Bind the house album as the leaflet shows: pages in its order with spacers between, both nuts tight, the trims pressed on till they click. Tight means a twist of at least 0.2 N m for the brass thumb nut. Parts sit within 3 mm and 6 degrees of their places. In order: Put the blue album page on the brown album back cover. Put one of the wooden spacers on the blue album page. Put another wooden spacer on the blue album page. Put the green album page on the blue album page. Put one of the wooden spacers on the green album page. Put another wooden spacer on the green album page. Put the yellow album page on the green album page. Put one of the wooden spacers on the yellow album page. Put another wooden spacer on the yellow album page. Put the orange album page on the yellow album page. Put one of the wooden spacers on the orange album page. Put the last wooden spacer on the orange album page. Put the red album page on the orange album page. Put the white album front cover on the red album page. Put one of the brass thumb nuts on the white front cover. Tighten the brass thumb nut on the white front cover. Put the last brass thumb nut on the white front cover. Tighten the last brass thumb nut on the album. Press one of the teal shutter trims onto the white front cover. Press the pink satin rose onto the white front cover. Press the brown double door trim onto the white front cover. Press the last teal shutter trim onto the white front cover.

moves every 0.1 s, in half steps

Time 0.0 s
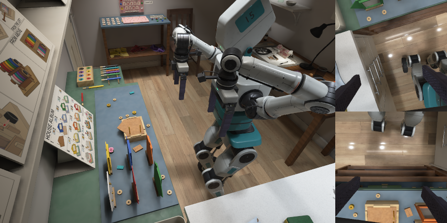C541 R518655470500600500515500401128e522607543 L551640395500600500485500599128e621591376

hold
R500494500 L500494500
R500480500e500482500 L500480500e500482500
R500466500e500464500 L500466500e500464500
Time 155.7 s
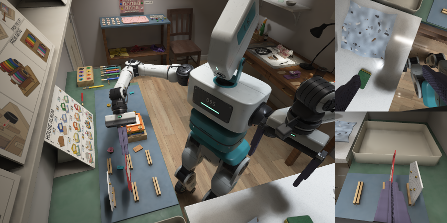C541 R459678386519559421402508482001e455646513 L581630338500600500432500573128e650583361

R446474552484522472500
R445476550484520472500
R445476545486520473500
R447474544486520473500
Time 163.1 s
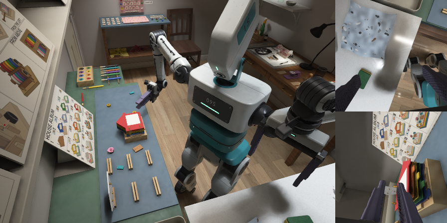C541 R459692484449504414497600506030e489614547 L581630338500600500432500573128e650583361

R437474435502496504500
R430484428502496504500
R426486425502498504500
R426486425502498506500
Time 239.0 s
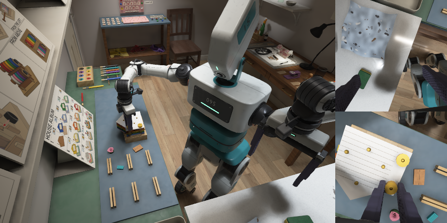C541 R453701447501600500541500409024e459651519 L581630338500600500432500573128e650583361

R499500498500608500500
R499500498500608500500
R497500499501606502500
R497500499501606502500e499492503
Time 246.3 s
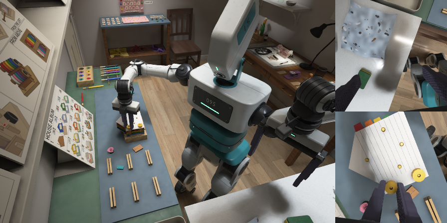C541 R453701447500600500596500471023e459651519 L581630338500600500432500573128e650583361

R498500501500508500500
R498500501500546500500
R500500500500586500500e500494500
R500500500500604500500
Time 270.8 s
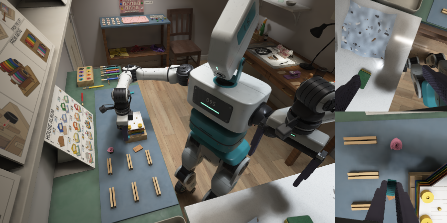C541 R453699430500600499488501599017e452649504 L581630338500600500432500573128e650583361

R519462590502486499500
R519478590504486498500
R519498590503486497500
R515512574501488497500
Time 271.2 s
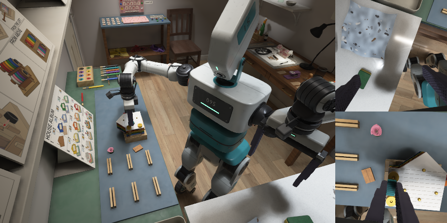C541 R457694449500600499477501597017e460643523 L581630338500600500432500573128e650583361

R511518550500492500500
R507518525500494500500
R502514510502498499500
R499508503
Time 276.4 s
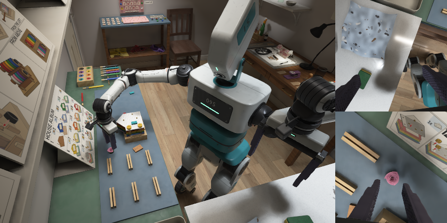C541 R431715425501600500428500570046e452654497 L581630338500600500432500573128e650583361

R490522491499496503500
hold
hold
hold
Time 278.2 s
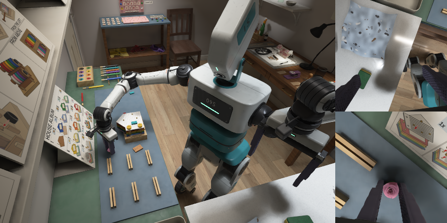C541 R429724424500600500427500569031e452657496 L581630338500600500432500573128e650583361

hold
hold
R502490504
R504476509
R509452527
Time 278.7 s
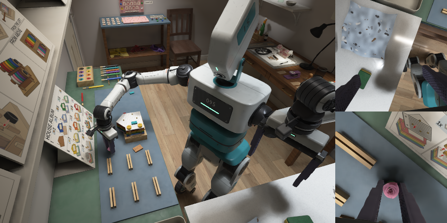C541 R430722425500600500427500569031e452656497 L581630338500600500432500573128e650583361

R516434543
R520424557
R522420562
R525422568501502497500
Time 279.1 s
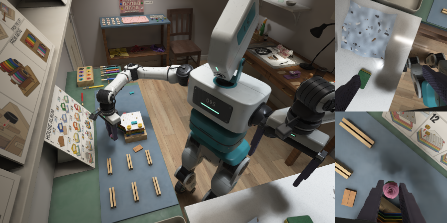C541 R434706437499600499427500569031e454650509 L581630338500600500432500573128e650583361

R526430571
R528450580502502499500
R530474585
R528500575
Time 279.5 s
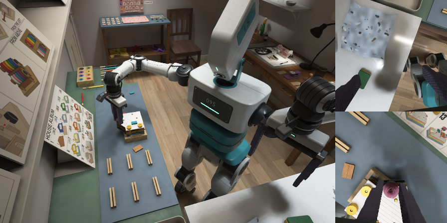C541 R440694454499600500428499570031e461643525 L581630338500600500432500573128e650583361

R521516559
R512516532
R505512511
hold
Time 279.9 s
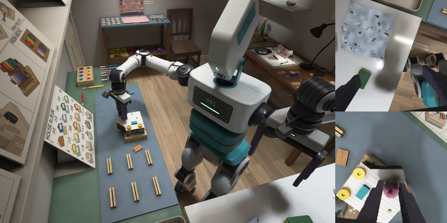C541 R443697462500600500428500570031e466641533 L581630338500600500432500573128e650583361

hold
hold
R497504499500502500500
R497510499
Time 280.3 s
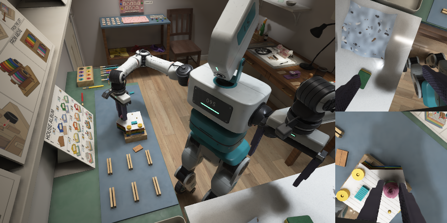C541 R442698462500600500429500570031e466641533 L581630338500600500432500573128e650583361

R497514499
R497516499497500499500
R499518498
R499516498
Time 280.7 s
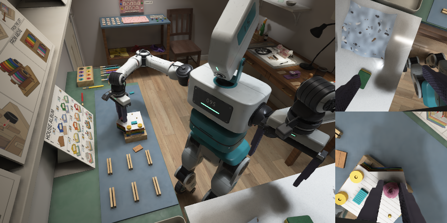C541 R442701462500600499429501570031e467641533 L582630338500600500432500573128e650583361

R500518500
R500522500
R500524500
R497524499
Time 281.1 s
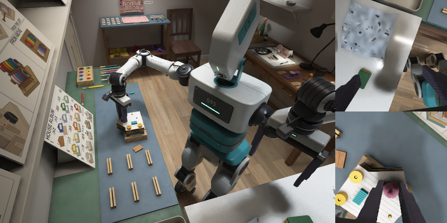C541 R442701462500600499429501570031e467641533 L582630338499600500432500573128e650583361

hold
hold
R498524501500500500500
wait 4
R498520501
R498516501
R500510500
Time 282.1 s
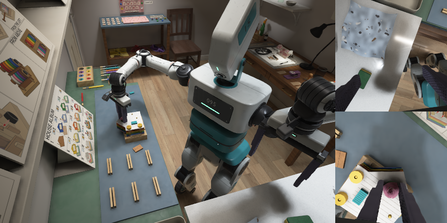C541 R442701462500600499429500570031e467641533 L582630338500600500432500573128e650583361

R500506500
R500500500
R500498500
hold
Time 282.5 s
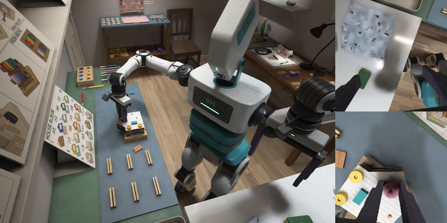C541 R442701462500600499429500570031e467641533 L581630338500600500432500573128e650583361

R500496500
hold
hold
R500498500499500498531
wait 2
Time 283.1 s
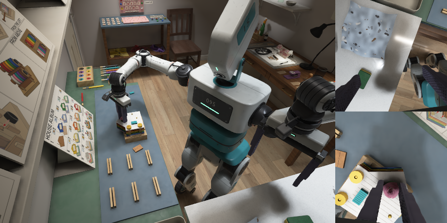C541 R442701462500600499429500570035e467641533 L581630338500600500432500573128e650583361

hold
hold
R500500500
R500498500
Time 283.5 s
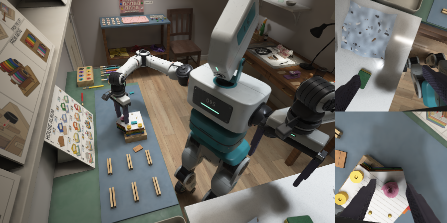C541 R442701462500600499429501570062e467641533 L581630338500600500432500573128e650583361

R502490499
R503480497502498499500
R505466491503488501500
R509458485503480501500
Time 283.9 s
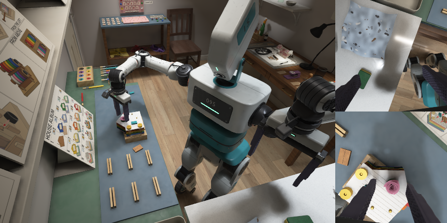C541 R443695460500600500425500566062e465641531 L581630338500600500432500573128e650583361

R515468478504472500500
R519484474504468500500
R519494472504466498500e479504467
R519498472506466498500e479504467
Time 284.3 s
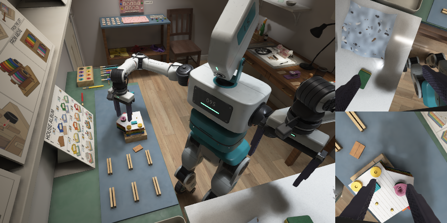C541 R447691455500600504411498545062e461643525 L581630338500600500432500573128e650583361

R519500474506466499500e481506465
R519500472504464500500e483508470
R519502472504464500500e483506466
R519504474504466500500
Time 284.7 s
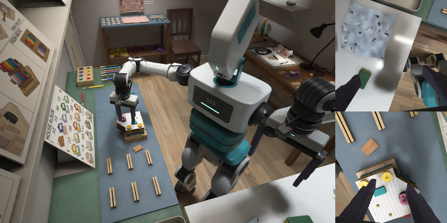C541 R451692449498600507402497519062e457644517 L581630338500600500432500573128e650583361

R519506474504466498500
R519508472504466498500e487502469
R519508472504466500500e487492469
R519506472504466500500e488488466
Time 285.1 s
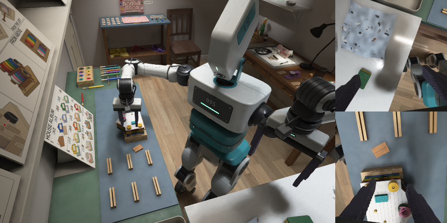C541 R456693443496599510400497493062e454644510 L581630338500600500432500573128e650583361

R519508472504464498500e489488470
R519514472504464498500e490488467
R519528474504466500500e491490469
R519544474504466500500
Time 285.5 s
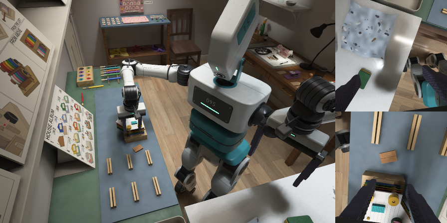C541 R460698437493599512406498466062e451642503 L581630338500600500432500573128e650583361

R519558472504466498500
R519564472504466498500
R517564478503470501500
R514558481503474501500
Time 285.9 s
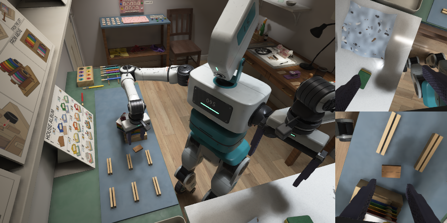C541 R464712432490599514417500444062e450647495 L581630338500600500432500573128e650583361

R510542487502482499500
R506526493500492500500
R501512497
hold
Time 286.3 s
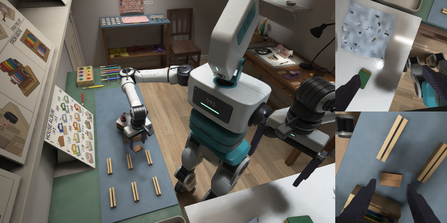C541 R465717430489598514421500439062e450650493 L581630338500600500432500573128e650583361

hold
R500506500
R500512500
R501522502500498500500
R503530501
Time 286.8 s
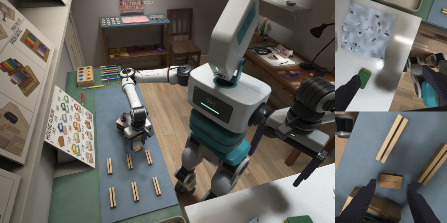C541 R465720430489598514421500439062e451651493 L581630338500600500432500573128e650583361

R502526499
R502516499499500498500
R500508500
hold
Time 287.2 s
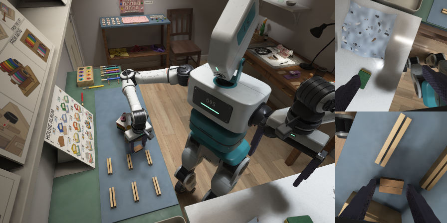C541 R465724430490599513421500438062e451653493 L581630338500600500432500573128e650583361

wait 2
R500500500500500500460
R500500500500500500460
R500500500500500500460
hold
R500500500500500500460
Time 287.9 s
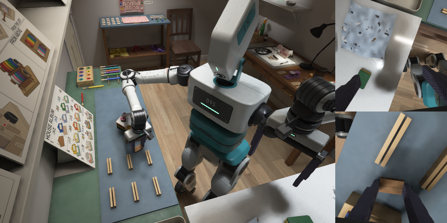C541 R465724430490599513421500438047e451653493 L581630338500600500432500573128e650583361

R500500500500500500490
R500494500500500500490
R501482502500500500490
R499460507500502500500
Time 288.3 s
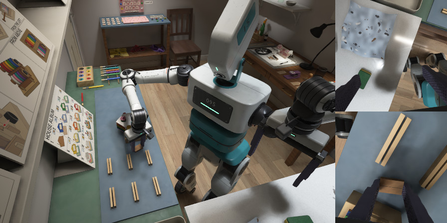C541 R465722430490599513421500438047e451652493 L581630338500600500432500573128e650583361

R498436512500504500500
R499418518500506500500
R498406520502506499500e498454512
R497410529502508499500e501442522
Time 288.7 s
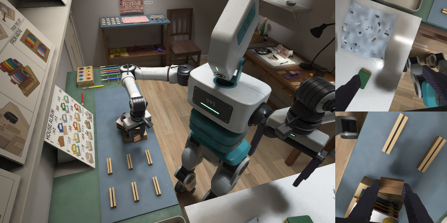C541 R465705434490599513419500441047e450644497 L581630338500600500432500573128e650583361

R496422541502512499500e504452535
R493442560502518499500e514474553
R491468580502524499500e523488579
R492492593500528500500
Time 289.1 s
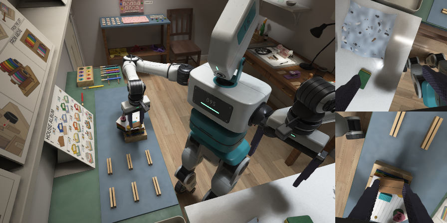C541 R463692447492599515412500453047e454637510 L581630338500600500432500573128e650583361

R491506595500530500500
R491516586502526499500
R492522567503520501500
R494522542503512501500
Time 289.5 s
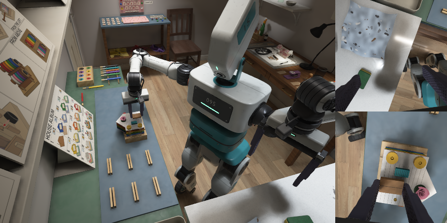C541 R461695465495599516404500471047e464638529 L581630338500600500432500573128e650583361

R497514519
R500508504
hold
hold
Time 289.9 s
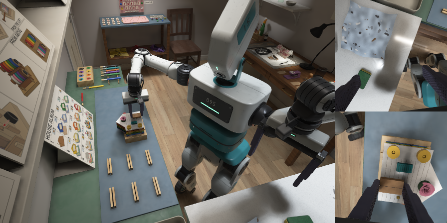C541 R461697468495599517404500473047e465638531 L581630338500600500432500573128e650583361

hold
R498504501
R498510501
R498516501499502498500
R500518500
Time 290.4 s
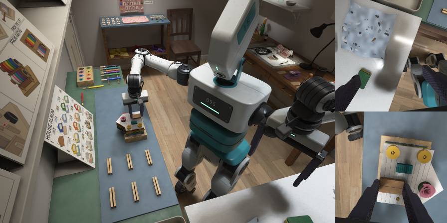C541 R461699468496599516404500473047e466639532 L581630338500600500432500573128e650583361

R501516502
R500516500
R498516501
R498522501
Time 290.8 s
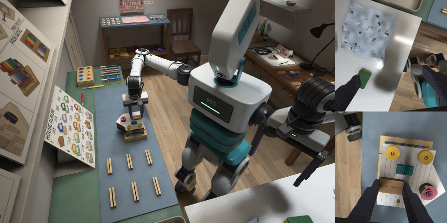C541 R461701468496599516404500473047e466639532 L582630338500600500432500573128e650583361

R499524503
R499524503
hold
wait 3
R499520503
